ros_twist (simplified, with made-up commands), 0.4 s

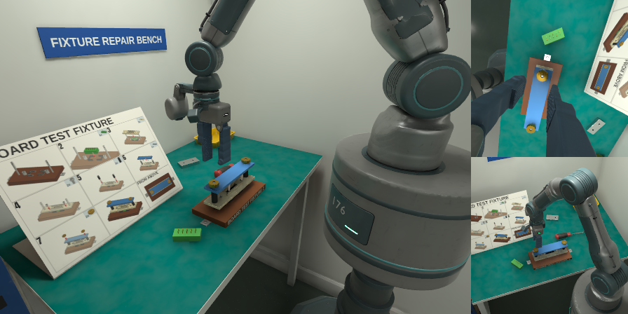R 451 -222 180, 1 1 -100, 57 -82 0, 42. Base. Camera 589 408 483, -29 -85 -43, -95 32 0

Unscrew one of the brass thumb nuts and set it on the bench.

twist: {linear: {x: -0.010, y: 0.010, z: -0.003}, angular: {x: 0.00, y: 0.01, z: -1.38}}
gripper: {position: 0.042}
cmd_vel: {linear: {x: 0.000, y: 0.000}, angular: {z: 0.000}}
